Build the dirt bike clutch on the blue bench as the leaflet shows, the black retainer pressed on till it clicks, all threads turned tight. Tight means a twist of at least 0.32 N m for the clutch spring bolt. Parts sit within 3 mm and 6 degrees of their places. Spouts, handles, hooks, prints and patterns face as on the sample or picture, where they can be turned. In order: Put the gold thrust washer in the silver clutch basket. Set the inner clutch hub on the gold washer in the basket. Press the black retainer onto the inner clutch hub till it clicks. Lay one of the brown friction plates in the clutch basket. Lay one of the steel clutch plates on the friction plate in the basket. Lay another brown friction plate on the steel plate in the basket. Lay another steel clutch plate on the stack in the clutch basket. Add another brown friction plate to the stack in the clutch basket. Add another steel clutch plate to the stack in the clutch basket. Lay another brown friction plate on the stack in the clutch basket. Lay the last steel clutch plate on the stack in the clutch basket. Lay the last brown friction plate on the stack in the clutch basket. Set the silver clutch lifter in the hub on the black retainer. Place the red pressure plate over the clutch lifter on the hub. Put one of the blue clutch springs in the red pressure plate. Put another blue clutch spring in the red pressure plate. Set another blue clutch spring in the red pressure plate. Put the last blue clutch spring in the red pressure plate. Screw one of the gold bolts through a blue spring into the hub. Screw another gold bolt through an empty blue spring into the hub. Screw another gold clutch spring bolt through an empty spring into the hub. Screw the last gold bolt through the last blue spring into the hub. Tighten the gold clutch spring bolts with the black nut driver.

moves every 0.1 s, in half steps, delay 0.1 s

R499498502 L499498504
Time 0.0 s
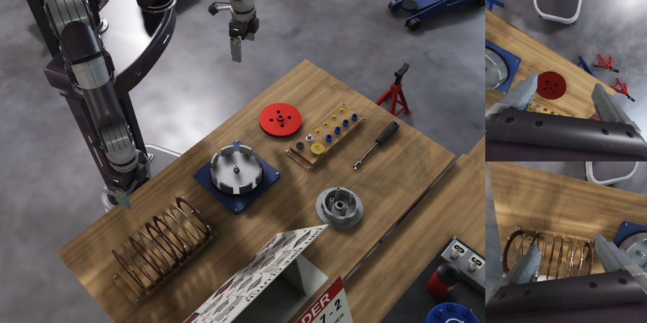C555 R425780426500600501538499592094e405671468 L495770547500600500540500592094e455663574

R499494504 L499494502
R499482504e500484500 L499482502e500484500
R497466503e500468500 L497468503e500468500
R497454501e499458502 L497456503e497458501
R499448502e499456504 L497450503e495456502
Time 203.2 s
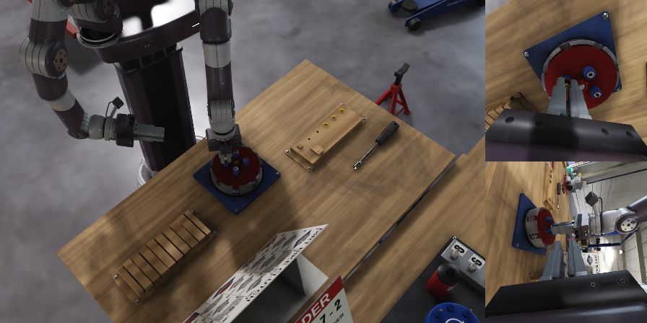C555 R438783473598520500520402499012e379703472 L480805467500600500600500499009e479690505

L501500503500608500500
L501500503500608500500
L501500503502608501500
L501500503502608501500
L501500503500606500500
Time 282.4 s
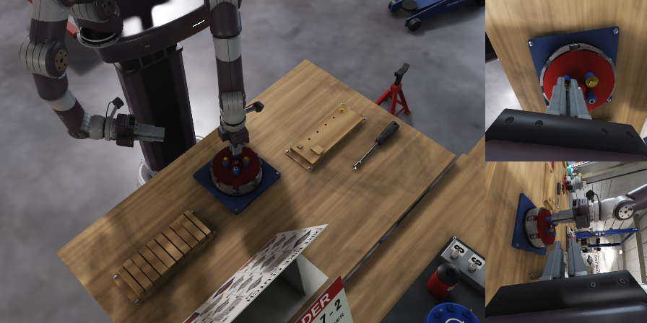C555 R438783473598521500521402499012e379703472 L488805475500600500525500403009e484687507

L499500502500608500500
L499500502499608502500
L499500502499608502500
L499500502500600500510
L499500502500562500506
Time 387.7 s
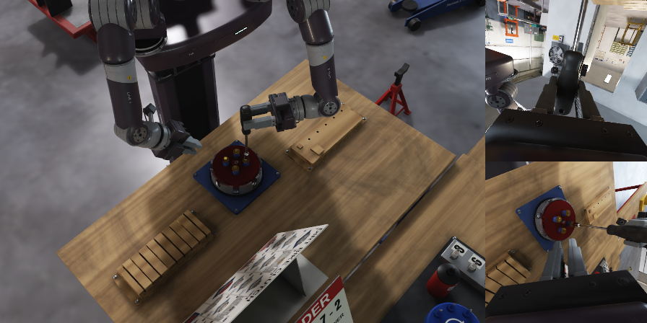C555 R464772453556577532566436538012e429666466 L494758466403503477523500403032e536696510

hold
L501500503
L499502502498500499500
hold
L499502504
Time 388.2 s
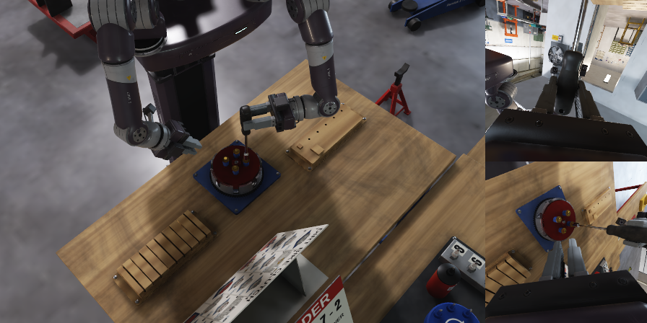C555 R464772453556577532566436538012e429666465 L494758466403503477523499403032e536697510

hold
L501502503
hold
L499500502
L499500502
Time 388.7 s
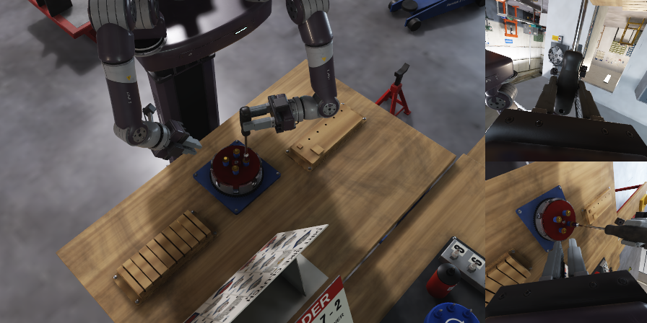C555 R464772453556577532566436538012e429666465 L494759466403503477523500403032e536698510

L499502502
L501504503
L501508504
hold
L499504502
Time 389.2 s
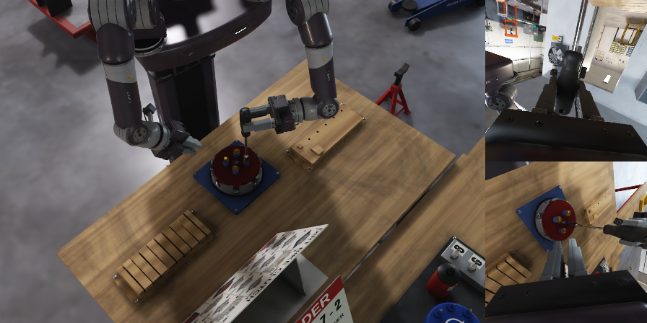C555 R464772453556577532566436538012e429666465 L494760466403503477523499403032e536699510

L499498502
hold
hold
hold
hold
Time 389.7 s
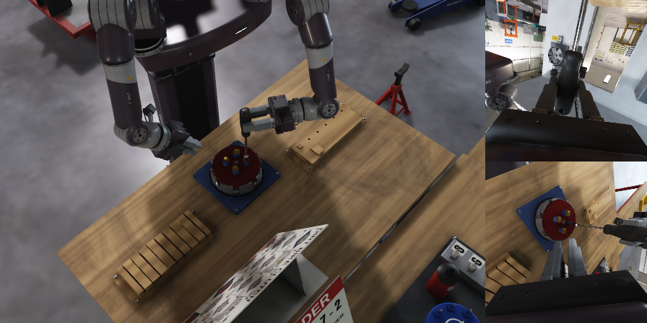C555 R464772453556577532566436538012e429666465 L494760466403503477523500403032e536699510

hold
L499498502500506500500
L499498502500510500500
L501498504498512499500
L501498504498512499500
L501498504498512499500
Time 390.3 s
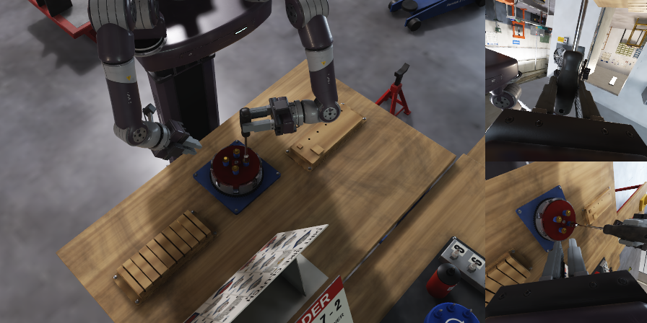C555 R464772453556577532566436538012e429666465 L494760466401503485515500401032e536700508

L501498504498514499500
L501498503500512500500
L501498503500508500500
L501498504498506499500
L501498504498506499500
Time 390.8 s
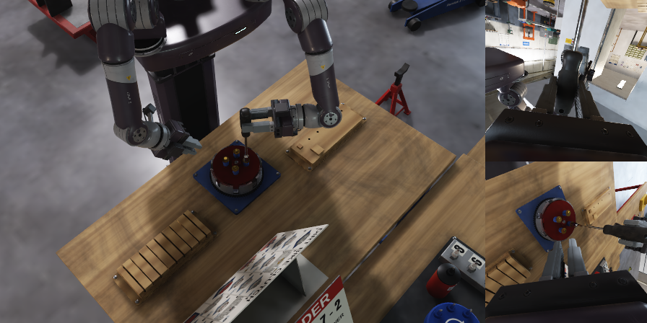C555 R464772453556577532566436538012e429666465 L494760466400503492508500400032e536702507

L501498503500506500500
L501498503500506500500
L501498504498508499500
L501498504498508499500
hold
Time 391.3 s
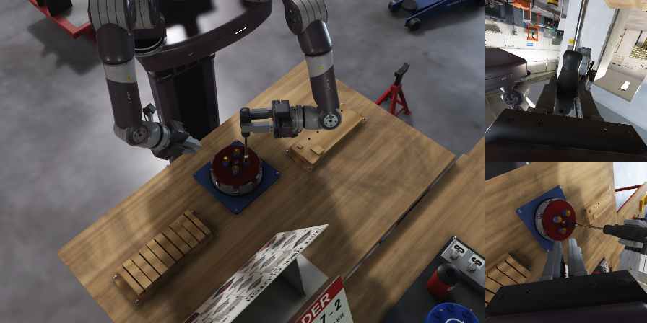C555 R464772453556577532566436538012e429666465 L494760466400503496504500400032e535703506

L501498503500506500500
L501498504500508500500
L501498504498508499500
L501498504498510499500
L501498504500514500500
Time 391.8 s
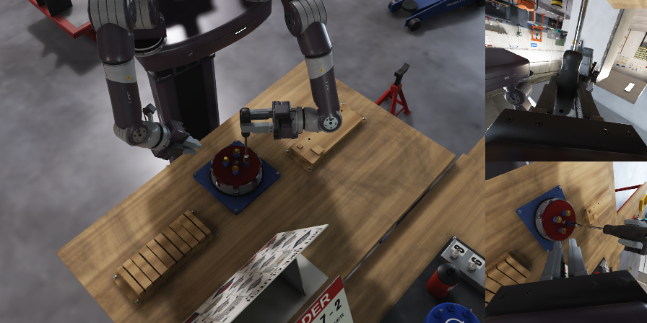C555 R464772453556577532566436538012e429666465 L494760466400503500500500400032e535704506

L501498504500512500500
L501498504498510499500
L501498503500500500500
L501498503
hold
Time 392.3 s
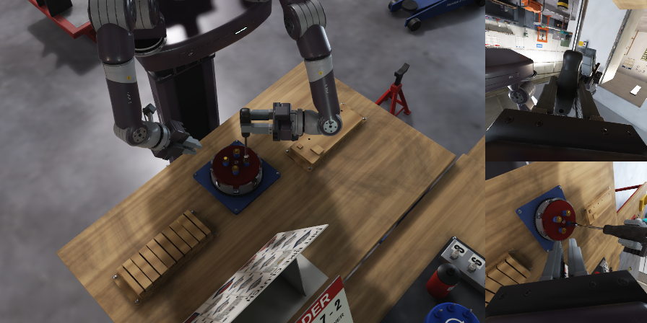C555 R464772453556577532566436538012e429666465 L494760466400503503497500400032e535706505

hold
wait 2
L501498503498496499500
L501498503500492500500
L499496502500492500500
hold
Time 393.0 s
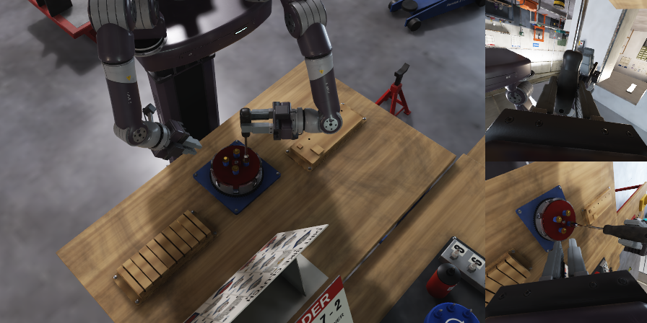C555 R464772453556577532566436538012e429666465 L494760466400503499501500400032e535704506

L501492503
L501488503
L501490504
L499494504
hold
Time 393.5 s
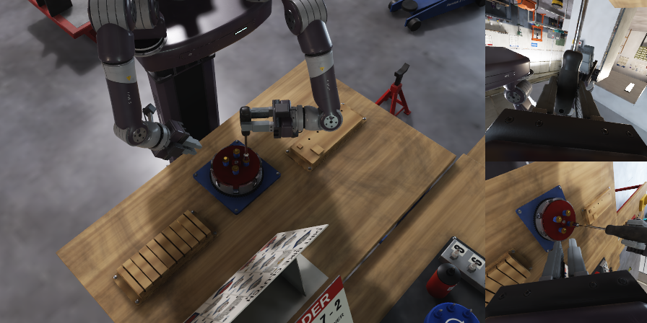C555 R464772453556577532566436538012e429666465 L494758466400503499501500400032e535702506

hold
R499498504501502498500 L501496503
R484500509501508492500 L501486503
R466502520504514482500 L501478504500498500500
R442504529506522470500 L503482503501490498500
